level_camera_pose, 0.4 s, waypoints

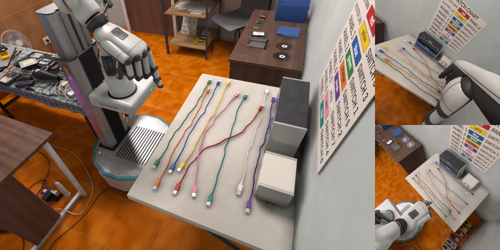R -186 434 629, 0 100 0, 93 0 -37, 97, tips 21 -16 175, 22 143 178, 9 62 106, -14 57 93, -30 55 85. Base. Camera 698, -4 73 68, 100 5 0
R453609407500600500593500463097t500500500i500500500m500500500r500500500l500500500 B500500500

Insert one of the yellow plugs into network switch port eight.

R453621407500600500593500463097i500505498l501501501
